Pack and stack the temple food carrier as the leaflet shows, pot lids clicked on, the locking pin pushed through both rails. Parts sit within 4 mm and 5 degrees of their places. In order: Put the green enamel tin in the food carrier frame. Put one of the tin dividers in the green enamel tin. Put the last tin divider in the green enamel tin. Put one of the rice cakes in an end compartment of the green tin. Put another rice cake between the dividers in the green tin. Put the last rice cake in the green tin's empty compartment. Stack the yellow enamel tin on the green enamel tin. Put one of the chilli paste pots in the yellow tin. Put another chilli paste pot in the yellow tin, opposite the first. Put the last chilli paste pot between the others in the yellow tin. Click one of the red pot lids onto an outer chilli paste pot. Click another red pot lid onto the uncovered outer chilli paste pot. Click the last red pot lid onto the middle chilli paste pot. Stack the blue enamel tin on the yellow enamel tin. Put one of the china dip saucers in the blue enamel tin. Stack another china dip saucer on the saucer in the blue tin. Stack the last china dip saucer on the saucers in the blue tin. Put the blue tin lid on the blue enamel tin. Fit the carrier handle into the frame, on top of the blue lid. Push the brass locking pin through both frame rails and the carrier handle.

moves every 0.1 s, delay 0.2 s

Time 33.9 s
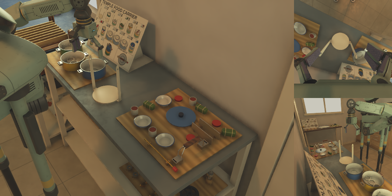C539 R437674542500600500413500549120e350640540

hold
R500497500
R500491500e500491500
R500486500e500485500
R500486500e500484500
R500493500e500492500
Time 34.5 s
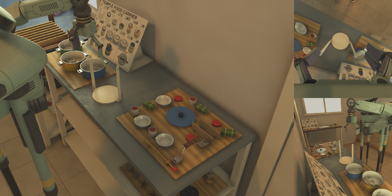C539 R437670542500600500413500550120e350636540

hold
hold
hold
hold
R496504510500492500495
